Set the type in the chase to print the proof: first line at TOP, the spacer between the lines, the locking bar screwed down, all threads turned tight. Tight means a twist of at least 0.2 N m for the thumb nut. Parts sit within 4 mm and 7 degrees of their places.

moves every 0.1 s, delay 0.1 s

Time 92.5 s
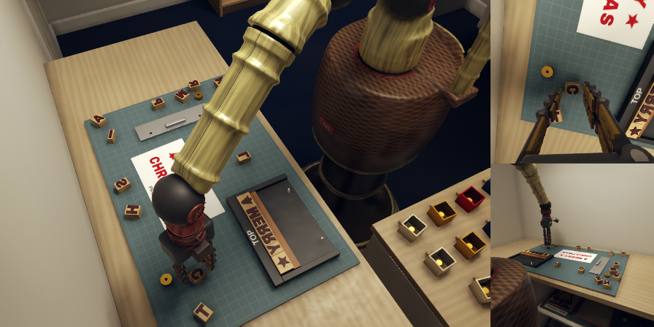C553 R472702333500600500571500571043e531576401

R501506501
R501509502
R500508502
R500506502
R501503501
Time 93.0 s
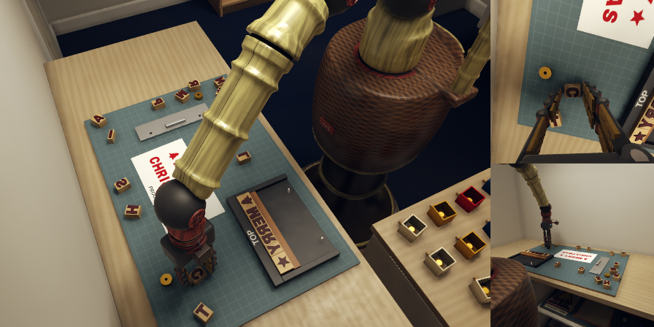C553 R472707333500600500571500571043e530578400

R501501501
hold
R500498502500500501486
hold
hold
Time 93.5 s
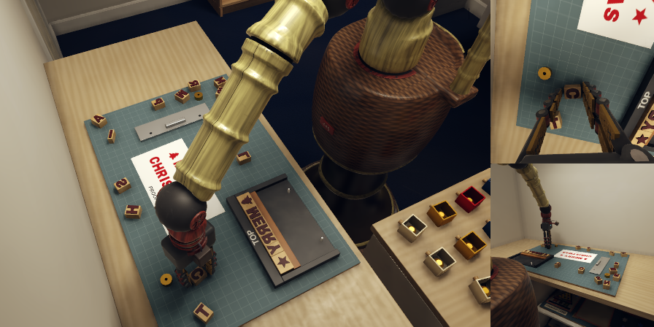C553 R472708333499600500571501571043e530579400

hold
hold
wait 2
R501498501499500500495
hold
hold
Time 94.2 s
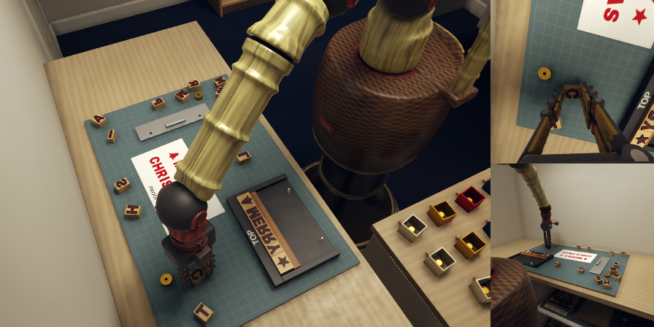C553 R472708333499600499571501571033e530579400

hold
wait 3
R500492502
R500485502
R500479501
R501478502
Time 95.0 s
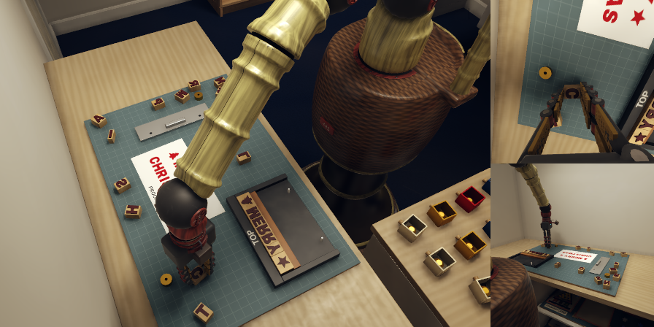C553 R472706333499600499571501571033e531577400

R505480506500501499500
R509483513501502499500
R517486524501504500500
R524488534500506500500
R532491544500507500500
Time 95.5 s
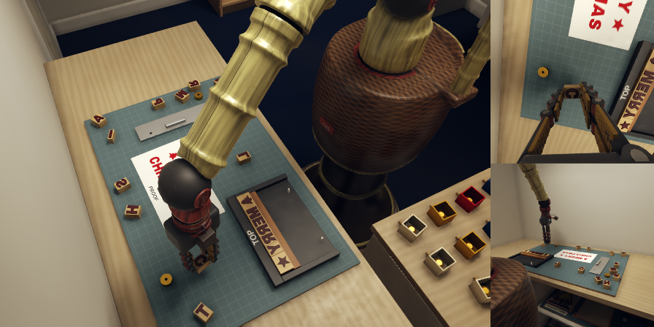C553 R476697338499600500573501568033e534568405

R535493549500508499500
R537496551501508499500
R536497551501508499500
R536499551501509499500
R536501550501509499500
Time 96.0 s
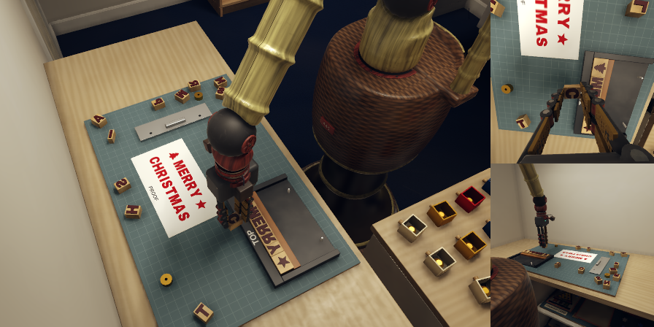C553 R494694363499600499582502558033e545551419

R534503546501508499500
R529505540501506499500
R520508528500504499500
R512510517500503500500
R505507508
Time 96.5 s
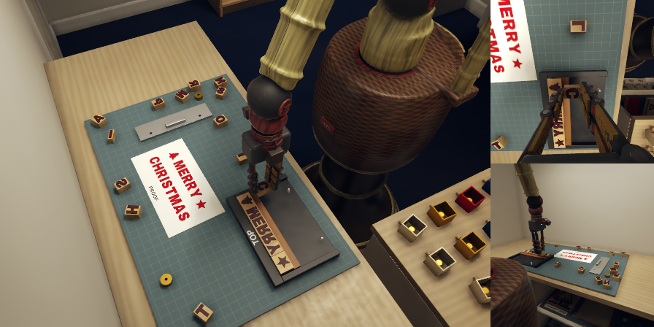C553 R509697384499600499588501547033e552543429

hold
hold
R501498502
hold
R500500502
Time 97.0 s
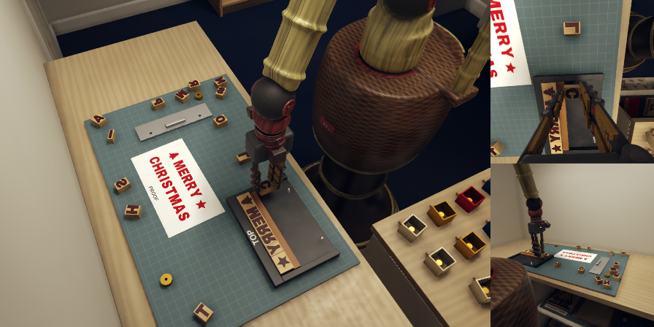C553 R511699386499600499589501545033e552543429

R500501502
R500505502
R501508501
R501510501
R501510501
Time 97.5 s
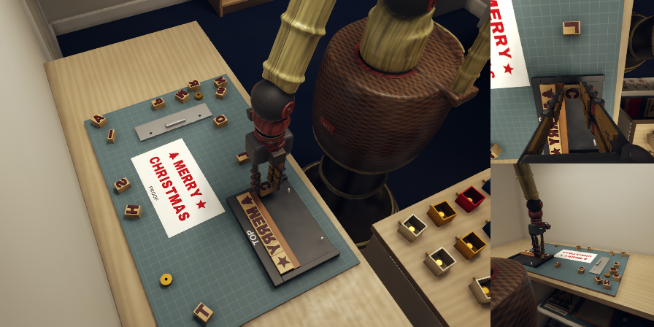C553 R510702386499600499589501545033e551545428

R499507502
R498504502
R498501502
R498500502500500500510
R498499502500500500507
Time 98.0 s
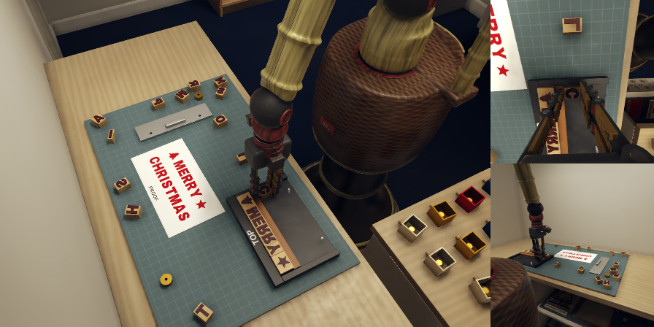C553 R510706387499600499589501545033e549547427

hold
hold
hold
hold
hold
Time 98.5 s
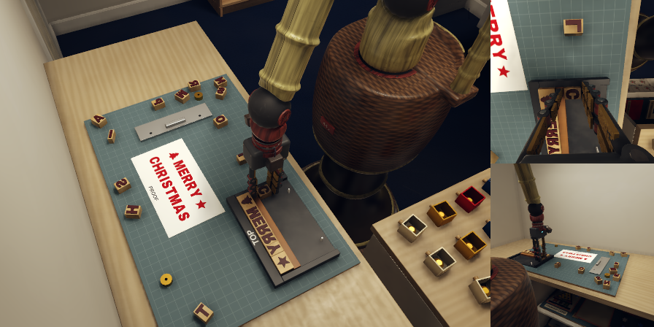C553 R509706387499600500589501546040e548548426

hold
R501490501
R499483501500500500504
R494481500500501500500
R486485499500503500500
R472489496500505500500
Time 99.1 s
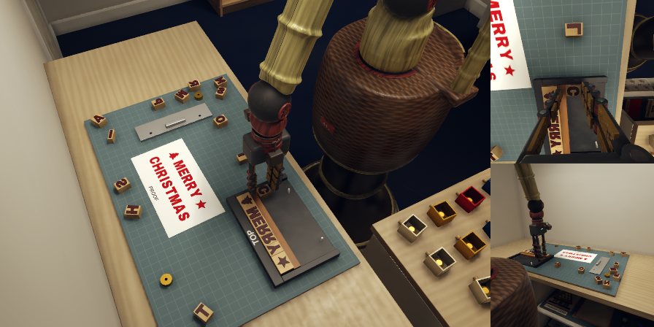C553 R509701387499600500589501545041e550545429

R458491494500508500500
R447494493500510500500
R440494491500511500500
R439496491500512500500
R439497491500512501500
